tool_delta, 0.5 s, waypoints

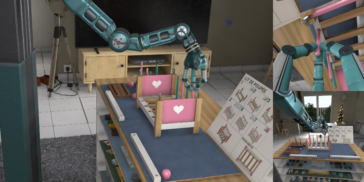R 266 606 1615, 1 100 -2, -82 2 57, 5, tips 0 -12 151, 9 5 151, -9 5 151. Base. Camera 795, 1 36 93, 100 -4 0

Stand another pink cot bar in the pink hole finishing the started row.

R500500517500500500495t500507496i491493494m509493495
